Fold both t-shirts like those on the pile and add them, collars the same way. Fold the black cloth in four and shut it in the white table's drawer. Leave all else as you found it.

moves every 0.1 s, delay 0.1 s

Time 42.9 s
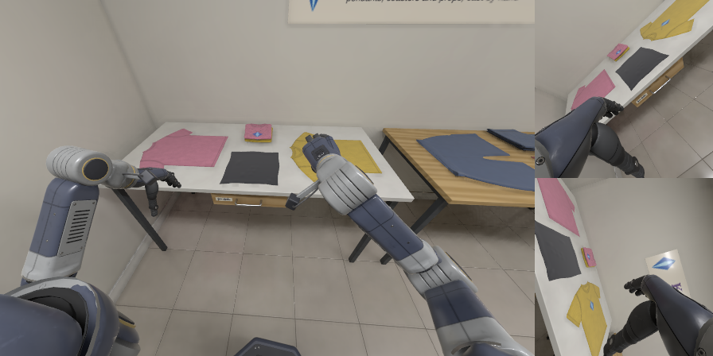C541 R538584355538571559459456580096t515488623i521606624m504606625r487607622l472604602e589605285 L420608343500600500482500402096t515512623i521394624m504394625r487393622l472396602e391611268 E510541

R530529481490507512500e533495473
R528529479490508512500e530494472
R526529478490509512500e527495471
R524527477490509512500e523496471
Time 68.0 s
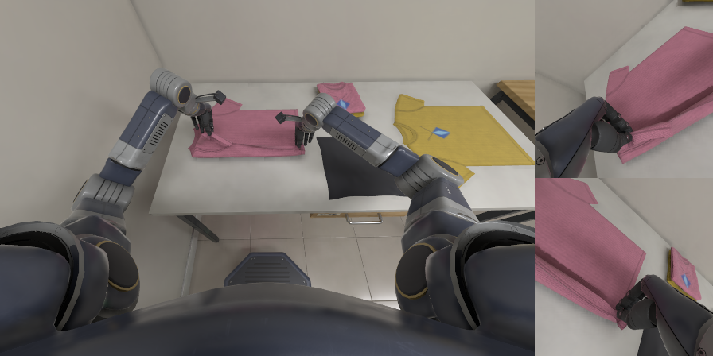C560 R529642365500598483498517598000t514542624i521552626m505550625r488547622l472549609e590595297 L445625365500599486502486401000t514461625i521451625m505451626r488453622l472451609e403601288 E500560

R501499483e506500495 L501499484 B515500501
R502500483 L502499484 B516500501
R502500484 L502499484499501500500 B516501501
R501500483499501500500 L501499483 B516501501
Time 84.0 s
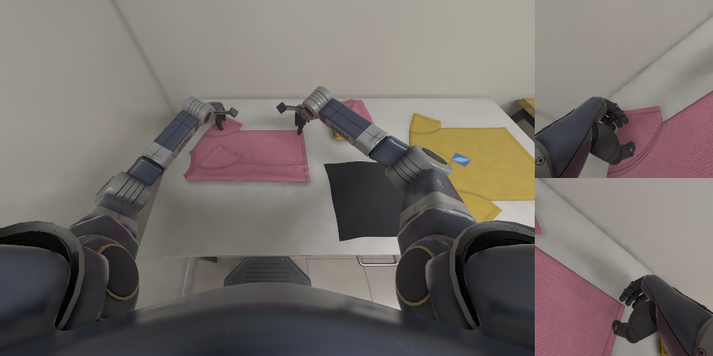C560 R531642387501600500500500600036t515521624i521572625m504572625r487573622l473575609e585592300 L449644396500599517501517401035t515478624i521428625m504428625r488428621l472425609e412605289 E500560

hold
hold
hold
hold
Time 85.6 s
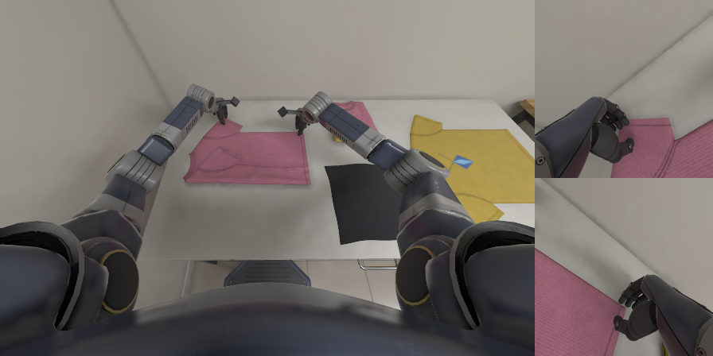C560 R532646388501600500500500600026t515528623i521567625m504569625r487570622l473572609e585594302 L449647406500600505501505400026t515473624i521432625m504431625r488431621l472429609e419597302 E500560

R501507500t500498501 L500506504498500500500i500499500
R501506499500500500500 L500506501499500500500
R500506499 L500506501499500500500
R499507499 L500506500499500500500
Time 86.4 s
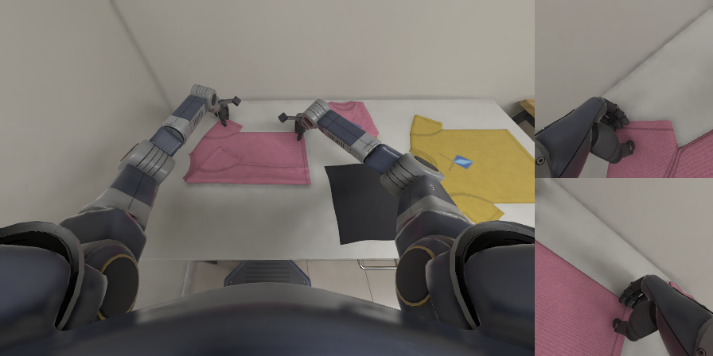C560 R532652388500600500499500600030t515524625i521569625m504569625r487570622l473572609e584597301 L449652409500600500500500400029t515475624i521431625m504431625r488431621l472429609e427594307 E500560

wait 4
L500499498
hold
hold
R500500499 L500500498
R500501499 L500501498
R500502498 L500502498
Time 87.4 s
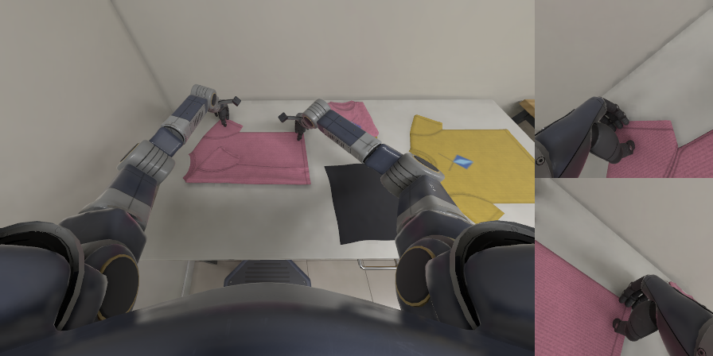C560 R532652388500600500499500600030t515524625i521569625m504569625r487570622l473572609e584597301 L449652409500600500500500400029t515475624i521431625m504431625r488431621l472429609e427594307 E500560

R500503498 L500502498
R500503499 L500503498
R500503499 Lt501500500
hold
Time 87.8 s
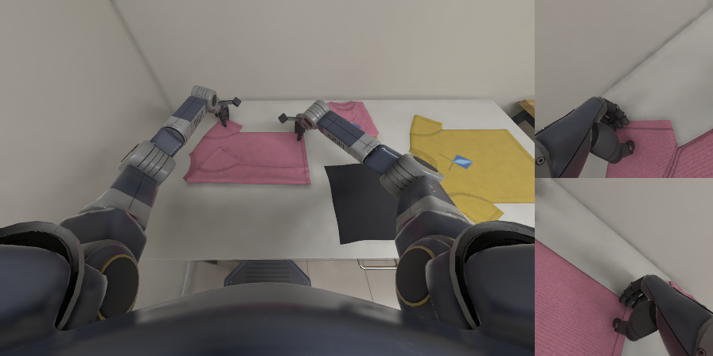C560 R532653389500600500499500600029t515525624i521569625m504569625r487570622l473572609e583597301 L449653409500600501500501400029t514475624i521431625m504431625r488431621l472429609e427594307 E500560

hold
L500504498
Lt501500501m499500501
Li499500500
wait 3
L499504498t502501500
Rm500500501
Li501499501m501500500
hold
Rt500505500i500496500m500494500r500495500l500495500 Lt501494500i500505500m500506500r500504500l500505500
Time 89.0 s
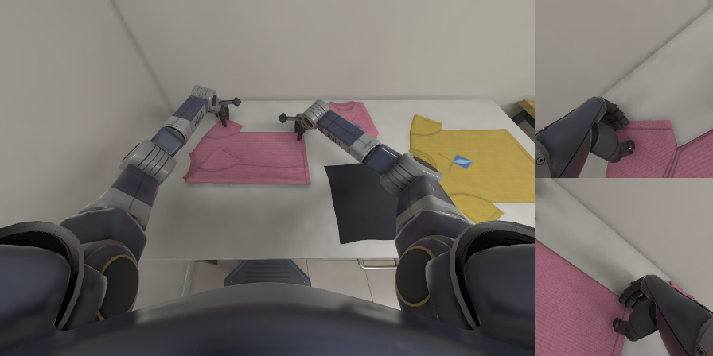C560 R532653389500600500499500600029t515525624i521569625m504569626r487570622l473572609e583597301 L449653410500600501500501400029t515475625i521432626m504431625r488431621l472429609e427594308 E500560

R500503497 L500504496i500506500m500505500
R500503496i500496500m500494500r500495500l500495500 L500504495t500494500i500507500m500505500r500505500l500505500
R501503496t500505500i500496500m500494500r500495500l500495500 L499503495t500495500i500506500m500506500r500505500l500505500
R501503496t500505500i500496500m500494500r500495500l500495500 L500504495t500495500i500507500l500505500
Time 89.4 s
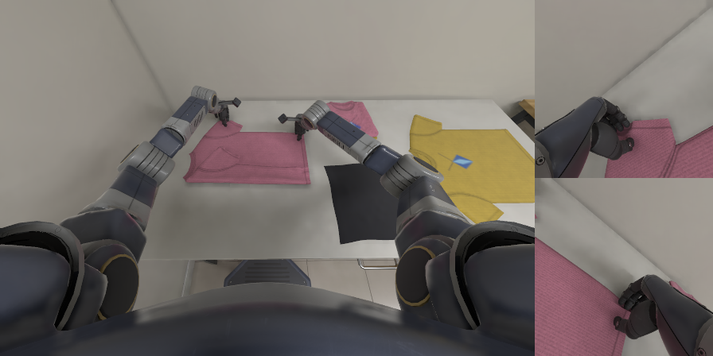C560 R532653388500600500499500600020t515529624i521564625m504562626r487564622l472566609e584598301 L449653409500600501500501400018t515470625i521437626m504437625r488435621l472434609e426594307 E500560

R500503496i500496500m500494500r500495500l500495500 L500504495t500494500i500507500m500506500r500505500l500505500
R500503496t500505500i500496500m500494500r500495500l500495500 L499504495t500494500i500507500m500506500r499505500l500505500
R501503496t500505500i500496500m500494500r500495500l500495500 L499504495t500494499i500507499m500506499l500505500
R501503496t501505500i500495500m500494500r500494500l500495500 L499504495t500493500i500508499m500506500r500505500l501505500
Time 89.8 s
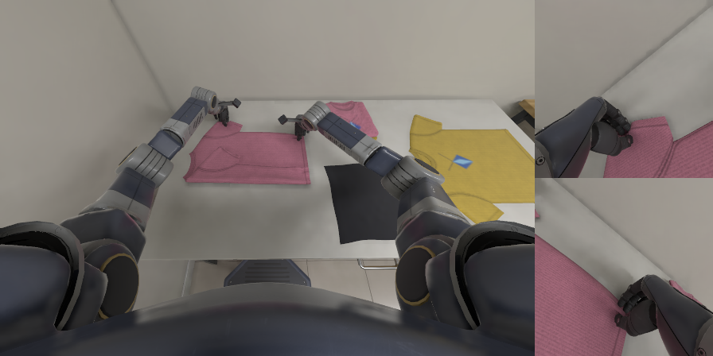C560 R532653387500600500499500600009t515533625i521559625m504555626r487558622l472560609e584598300 L449653408501600501500501400005t515465625i521445626m504444626r487442622l472441609e425595306 E500560

R501504496t500506499i500495500m500494499r500494500l500495500 L499504495t500494500i500507499m500505500r500505500l501505500
Rt500506499i500495500m500494499r500494500l500495500 L499504495t500494500m500505500r500505500l500505500
Rt500506500i500494500r500494500l500495500 Lt500492499i500503499m500506499r500505500l500505500
Rt500501500i500494500l501495500 Lt501489496i499507497m500503498r500507500l500505500
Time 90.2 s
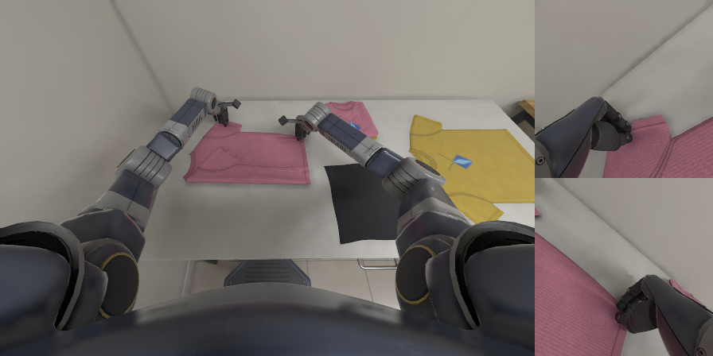C560 R532653386500600500499500600000t515537625i521554626m504550626r487550622l472553609e585598300 L449652407501600501500501400000t514462626i522448626m504449626r487448622l472448609e424596305 E500560

R501504498i500492498 Lt503475490i498515494m501507496r500505500
Rt501512496m501496498 Lt505463481i497521490m501510494
Rt502526491i499488495m501493497l500499500 L499504498t506461479i497522489m501511494
Rt504537483i498483492m501489495
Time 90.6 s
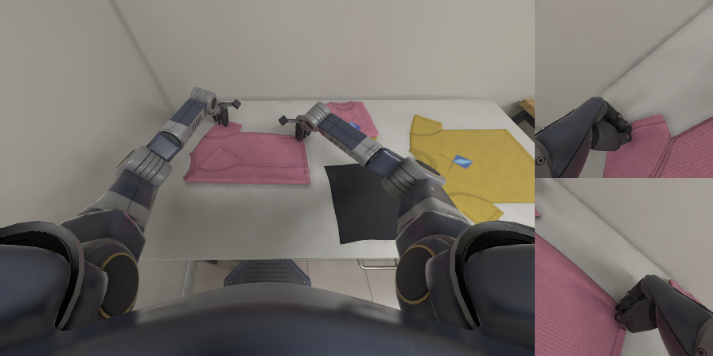C560 R532653386500600500499500600000t516536625i521550626m504549626r487547622l473549609e585598300 L449653406501600501500501400000t514460625i522449626m503450626r487453622l472451609e424596305 E500560

R500504498t504538480i497480490m501488493
Rt504537481
hold
Rm501489494 Lt506464481
hold
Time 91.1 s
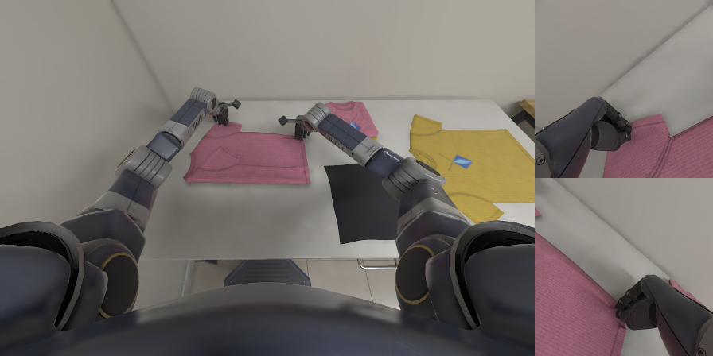C560 R532653386500600500499500600000t516541625i523552626m504548626r487547622l472549609e585599300 L449653407501600501500501400000t513458625i522449626m502450625r487453622l472451609e424596305 E500560

hold
hold
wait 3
R500501498500500500500 L499497496
R500498497501500500500 L499491495501500501500
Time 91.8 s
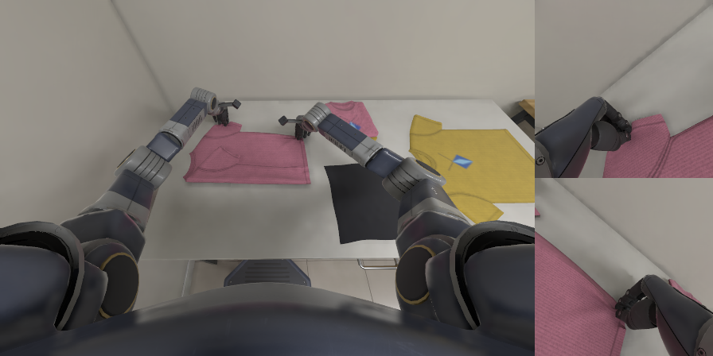C560 R532653386500600500499500600000t516541625i523551626m506549626r487547622l472549609e585599299 L449653406501600501500501400000t513458625i522449626m502450625r487453622l472451609e424596305 E500560

R500496497502501500500 L499487495
R500494497503501500500 L500485494502499500500
R501493497 L500485494502499500500
R501493497502500500500 L500485493502500500500i497517491
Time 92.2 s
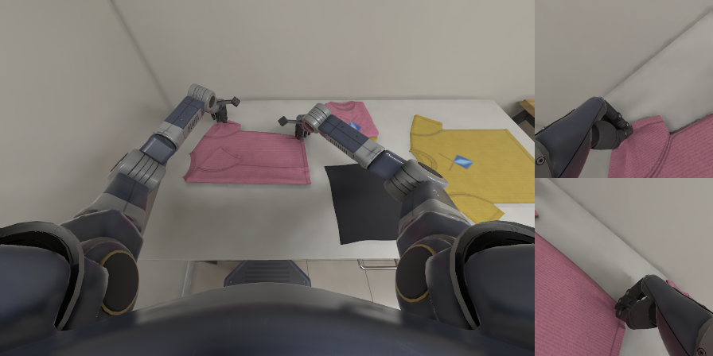C560 R532651385500600503500497600000t516542624i523551626m506549626r487547622l472549609e586599298 L449647404500600503501503400000t513452623i521453624m501449626r487453622l472451609e420597303 E500560

R500493496504500500500 L499483490503500500500
R500493494505500500500 L499482485503500500500
R500492494505500500500 L500481483504500500500
R500492493505500500500 L501481483504500500500
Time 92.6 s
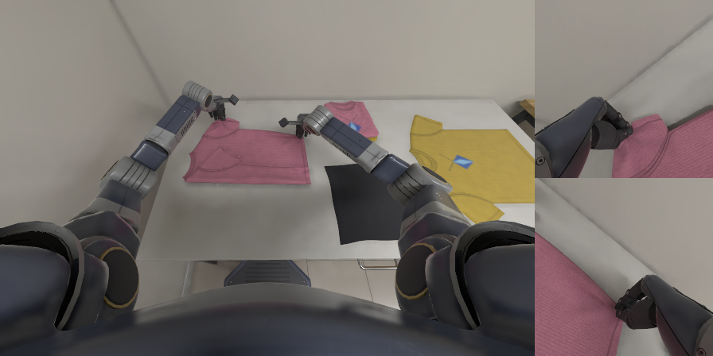C560 R533648383500600509500491600000t516542624i523551626m506549627r487547622l472549609e588600296 L449640399500600508501508400000t513452623i522454624m501448626r487453622l472451609e416599299 E500560

R500492493506500500500 L500481483503500500500e488502491
R500492493506500500500 L500482483503500500500
R500494491505500500500 L500484478504500500500
R500496488505500500500e506505490 L500487472505500500500
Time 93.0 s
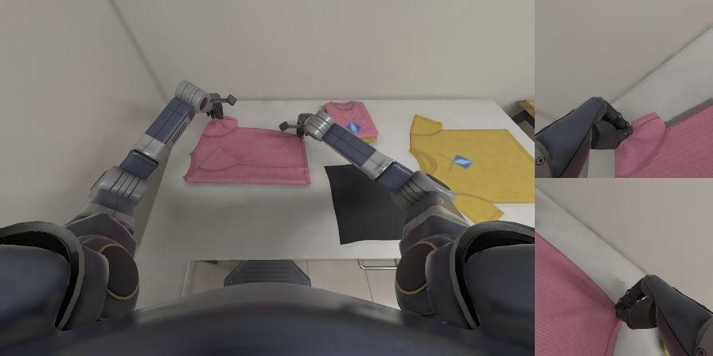C560 R532644381500598518500482598000t516542624i523551626m506549627r487547622l472549609e591602292 L449632392500599514502514401000t513452623i522454624m501448626r487453622l472451609e410602294 E500560

R500496487506500500500e506506489 L500488470505501500500
R500496486506500500500 L500488470505501500500
R500496487506500500500 L500489471505500500500
R500497488506500500500 L501490473504500500500e494510482
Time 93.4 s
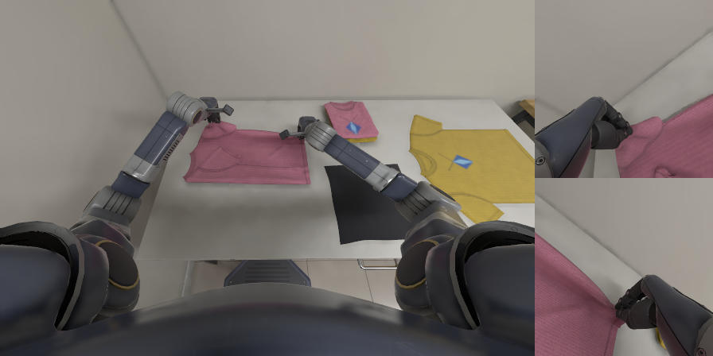C560 R533643376500597526500474597000t516542624i523551626m506549627r487547622l472549609e593606287 L449626380500598522501522402000t513451623i522453624m501448626r487453622l472451609e405608284 E500560

R500498493m499488493 L500494483502500500500
R500499497501500500500 L500498494
hold
hold
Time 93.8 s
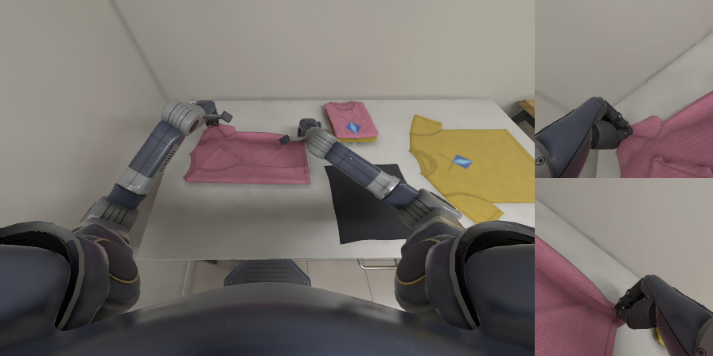C560 R533642374500595530500470595000t516543624i523551626m504549626r487547622l472549609e594608283 L449624375500597525501525403000t513451623i522453624m501448626r487453622l472451609e404611279 E500560

hold
hold
hold
hold
hold
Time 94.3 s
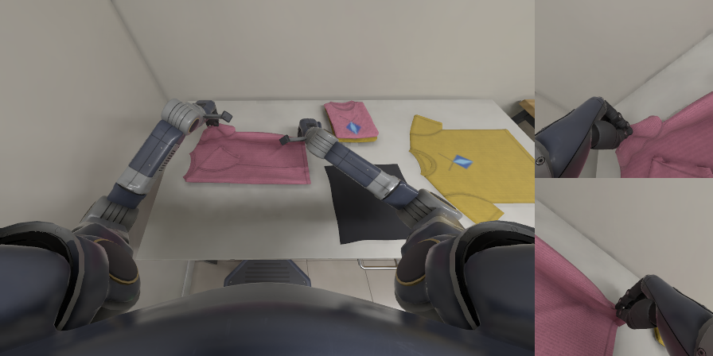C560 R533642374500595530500470595000t516543624i523551626m504549626r487547622l472549609e594608283 L449624375500597525501525403000t513451623i522453624m501448626r487453622l472451609e404611279 E500560

hold
R500500495502500500500 L500503488502500501500
R500501491503500500500 L500507477504500501500
R500501489503500500500 L500508473505500500500
R500501489503500500500 L500507473505500500500
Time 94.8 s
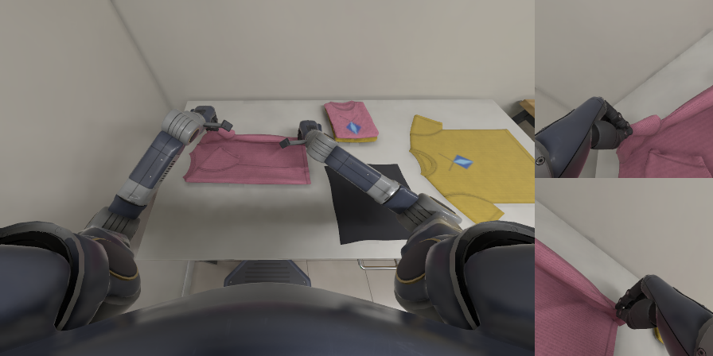C560 R533642372500594533500467594000t516543624i523551626m504549626r487547622l472549609e594610281 L449626368499596528501528404000t513451623i522453624m501448626r487453622l472451609e404615273 E500560

R500502490504499500500 L500508474504500500500e505516468
R500502491 L501509475503500500500
R500502491502500500500 L501511479
R500502492e501502495 L500513482
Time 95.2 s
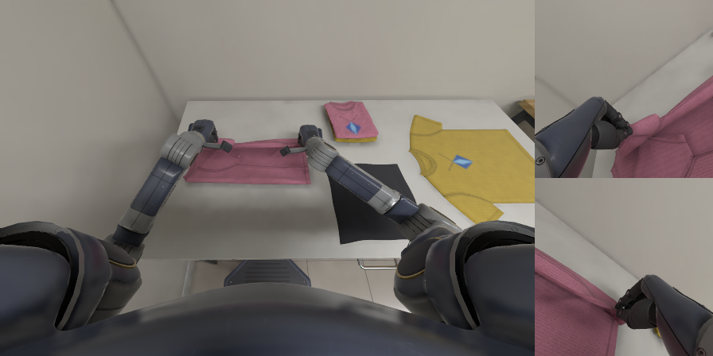C560 R533643368500593538499462593000t516543624i523551626m504549626r487547622l472549609e595614274 L449631357499594534501534406000t513451623i522453624m501448626r487453622l472451609e409625256 E500560

R500502492 L500514483499501500500
R500503493 L500514483498501500500
R500504492 L500515483498500500500
R500503493 L500514484498500500500
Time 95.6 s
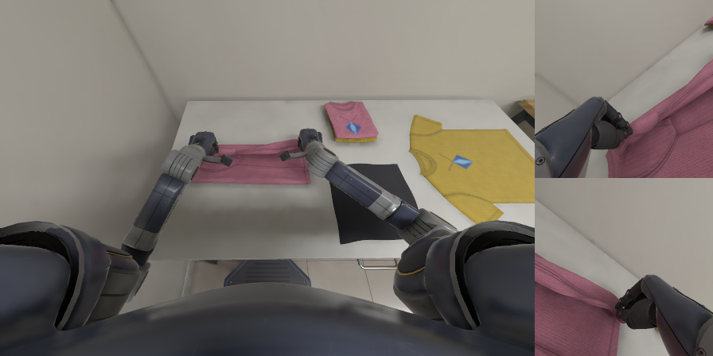C560 R532645365500593538499462593000t516543624i523551626m504549626r487547622l472549609e595614273 L449637351500595533500533405000t513451623i522453624m501448626r487453622l472451609e412627248 E500560

R500502494498500500500 L500512488497500500500
R500503495497500500500 L500511492495500500500
R500503496497500500500 L500511494495500500500
R500503497497500500500 L500510494495500500500
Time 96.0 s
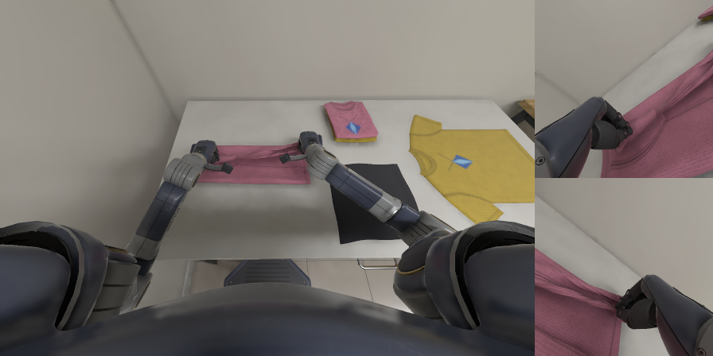C560 R533646363500594535499465594000t516543624i523551626m504549626r487547622l472549609e595615272 L449642347500596528500528404000t513451623i522453624m501448626r487453622l472451609e414629243 E500560

R500503497497500500500 L500509494495500500500
R500503496497500500500 L500508494496500501500
L500505496
L500501498499500500500
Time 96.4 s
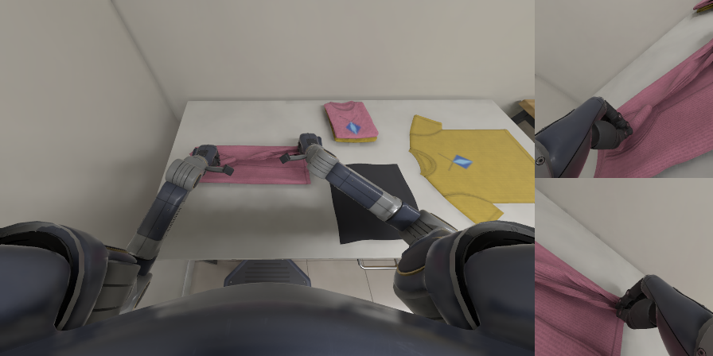C560 R533648362500595531499469595000t516543624i523551626m504549626r487547622l472549609e596615272 L450646344499598522500522402000t513451622i522453624m501448626r487453622l472451609e414629242 E500560

hold
hold
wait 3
R500500500498500500500 L499501500498500500500
R500501501495500500500 L499502501496500500500
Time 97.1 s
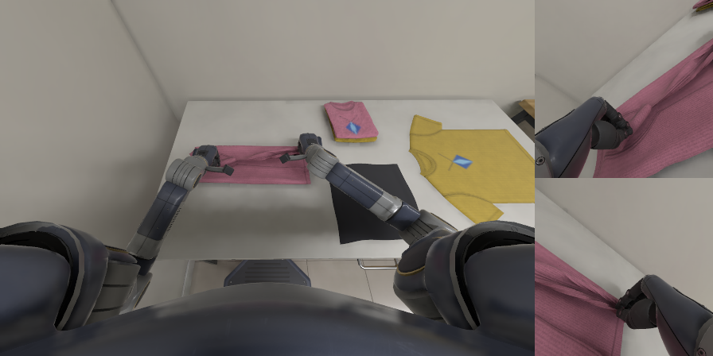C560 R533648362500595531499469595000t516543624i523551626m504549626r487547622l472549609e596615272 L450646344499598521500521402000t513451622i522453624m501448626r487453622l472451609e414629243 E500560

R500501503491500500500 L500503503494500500500
R500501504489500500500 L500503504492500499500
R500502504488501500500 L499503504491499500500
R500502503488501499500e498486521 L500502504491499500500
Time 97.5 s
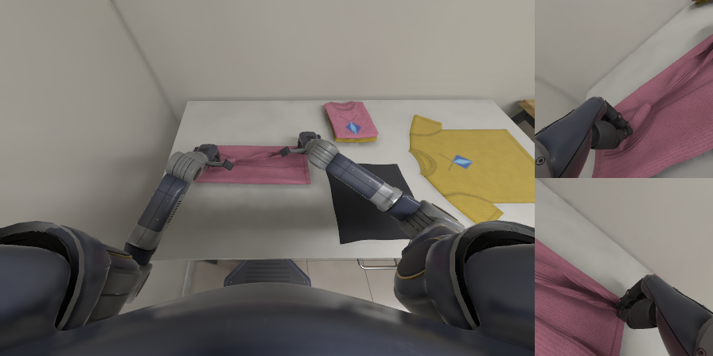C560 R532649363500598519499481598000t516543624i523551626m504549626r487547622l472549609e595611278 L449648345500599512500512401000t513451622i522453624m501448626r487453622l472451609e412628249 E500560

R500501502491500499500 L500501503493500500500
R500500502494500500500 L500501502495500500500
hold
R500499499499500500500
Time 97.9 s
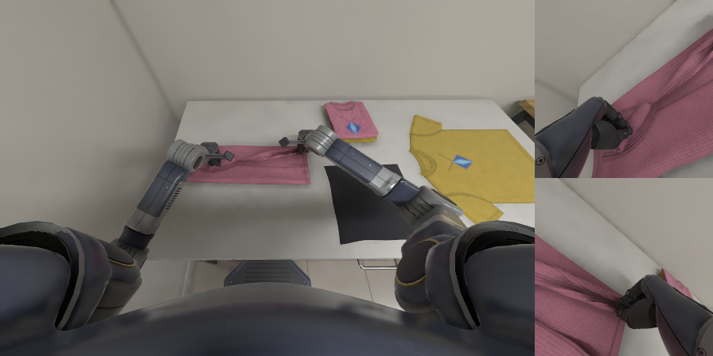C560 R533650364500600505500495600000t516544624i523551626m504549626r487547622l472549609e594607285 L449649346500600501501501400000t513451622i522453624m501448626r487453622l472451609e410625257 E500560

hold
hold
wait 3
L500500500
hold
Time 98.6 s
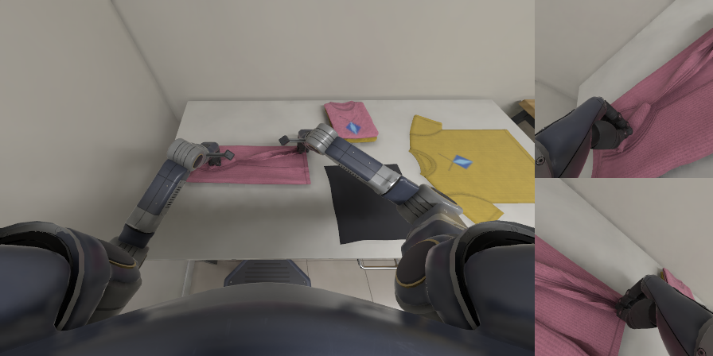C560 R532650364500600504500496600000t515544624i523551626m504549626r487547622l472549609e594606285 L449649346500600500501500400000t513451622i522453624m501448626r487453622l472451609e409625258 E500560

hold
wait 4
R500500499499500500500
R500500499498500500500t503526486i497485493m501493495r500503500l499503501 L500500498499500500500t505479488i497512494m503508495r500497501l499497501
R500499499497500500500t501504496i498501498m500507498r499513501l498512501 L500500498498500499500t503501498i499497499m502496498r500489501l498487501
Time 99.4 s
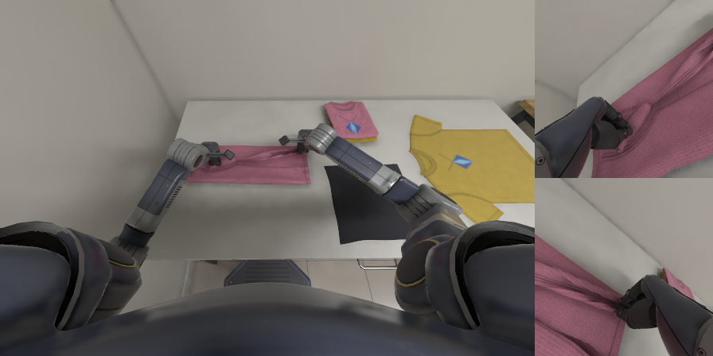C560 R532650363500600503500497600000t515544624i523551626m504549626r487547622l472549609e594606286 L449649347500600500501500400000t513451622i522453624m501448626r487453622l472451609e409625258 E500560

Rt500483500i499516500m500518500r499525502l499524501 Lt502521502i499480502m501484500r499480500l499478501
R499499500498500500500t500477501i499517500m500520499r500517500l500520500 L500500498499501500500t502524503i499478502m501486500r500480499l501479500
R499500499497500500500t500476502i499518500m500517500r502508499l501510499 Lt502531503i499481501m502485499r501486499l502488499
Rt500489501i499509500m500508500r501505498l502505499 L500499499498500500500t500514501i499490500m502492500r501492500l501494499
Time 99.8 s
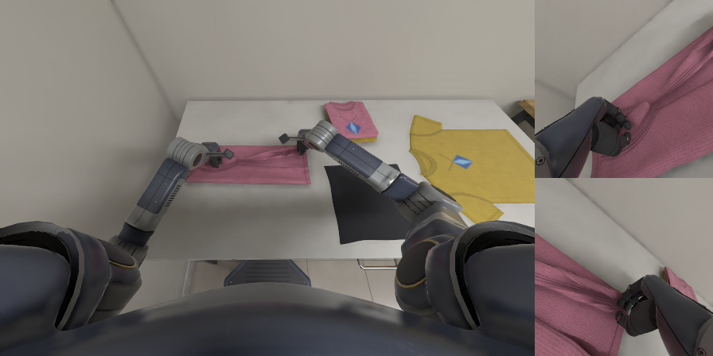C560 R532650363500600500499500600018t515532624i522564626m504565626r486568623l471570611e594605287 L449649346501600498501498400014t515466624i522438626m502435626r487435622l471431611e409624258 E500560

R500500499498500500500t500498500i499503499l501503499 L500499499t499505500m501496500
R500500499497499501500 L500499498499500500500t500499500
Ri500499500 L500500497499500500500
R500499495499500500500 L500499494499500500500i500500499
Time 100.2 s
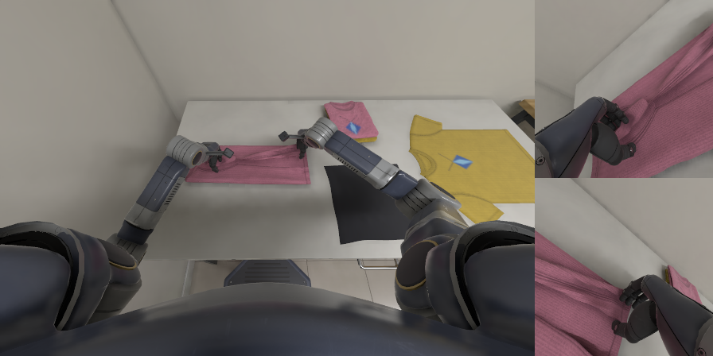C560 R532650363500600495499505600036t515521624i521572625m504573625r487572621l472574609e593605288 L449649346500600496501496400036t515479624i521428626m504428625r488427622l472425610e409624259 E500560

R500499490m500499500 L500499489499500500500e498501496
R500499488499500500500 L500500486
R500499488e503500497 L501500486499500500500
R499500488e503499497 L501499487
